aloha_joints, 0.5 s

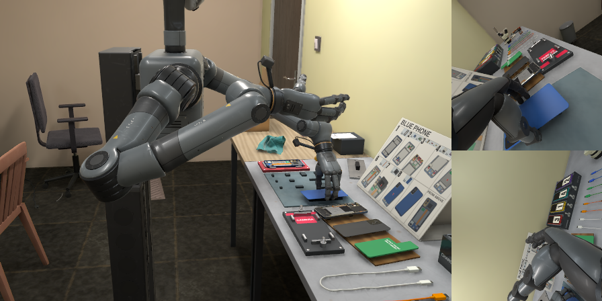R joints -36 50 43 143 -98 31 -72, 433 -252 432, 61 77 17, 76 -51 -42, 96, tips 17 -13 122, 29 106 123, 6 107 125, -18 107 121. L joints 49 48 -66 98 82 -45 -27, 546 39 31, 0 -2 -100, -22 98 -2, 66, tips 16 -3 124, 27 -86 125, 6 -86 125, -13 -42 60. Torso joints 729. Base. Camera 160 -1278 610, 3 95 -31, 100 -3 1
[0.862, 0.831, -1.155, 1.713, 1.429, -0.780, -0.471, 0.69, 0.016, -0.003, 0.124, 0.027, -0.086, 0.125, 0.006, -0.086, 0.125, -0.013, -0.042, 0.060, -0.629, 0.871, 0.751, 2.494, -1.714, 0.548, -1.251, 1.00, 0.017, -0.013, 0.122, 0.029, 0.106, 0.123, 0.006, 0.107, 0.125, -0.018, 0.107, 0.121, 0.729, 0.000, 0.000, 0.000]

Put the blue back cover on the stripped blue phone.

[0.777, 1.064, -1.055, 1.865, 1.586, -0.820, -0.632, 0.54, 0.017, -0.007, 0.125, 0.027, -0.084, 0.125, 0.006, -0.084, 0.125, -0.013, -0.041, 0.061, -0.629, 0.870, 0.751, 2.494, -1.713, 0.548, -1.252, 1.00, 0.017, -0.013, 0.122, 0.029, 0.106, 0.124, 0.006, 0.107, 0.125, -0.018, 0.107, 0.121, 0.729, 0.000, 0.000, 0.000]
